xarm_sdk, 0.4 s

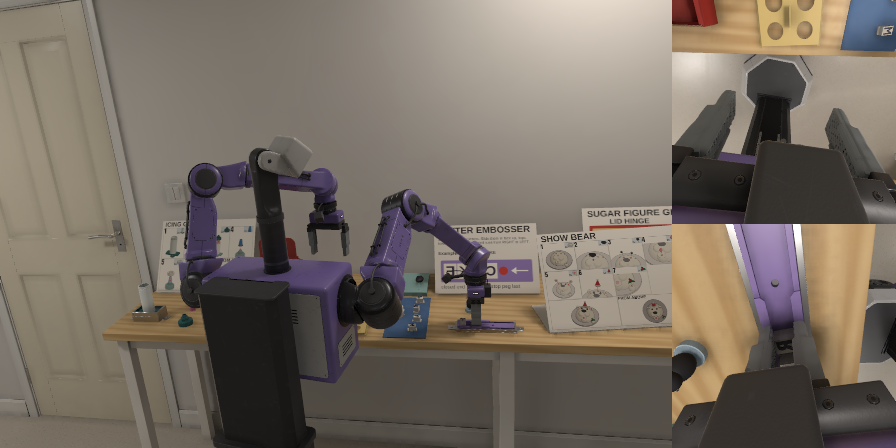R 530 -401 34, 0 0 -100, -98 -17 0, 21. L 385 7 296, 0 0 -100, 0 -100 0, 94. Base. Camera -1015 -634 837, 88 38 -29, 37 -92 -9
right.set_servo_cartesian([530.4, -401.1, 33.9, -180.0, -0.2, -80.1])
right.set_gripper_position(187)
left.set_servo_cartesian([384.5, 7.4, 296.2, 180.0, 0.0, 0.0])
left.set_gripper_position(850)
base.move(0.0, 0.0, 0.0)

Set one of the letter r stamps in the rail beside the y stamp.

right.set_servo_cartesian([527.6, -384.9, 33.5, -180.1, 0.0, -80.0])
right.set_gripper_position(0)
left.set_servo_cartesian([384.5, 7.0, 296.1, 180.0, 0.0, 0.0])
base.move(0.1, 0.0, 0.0)
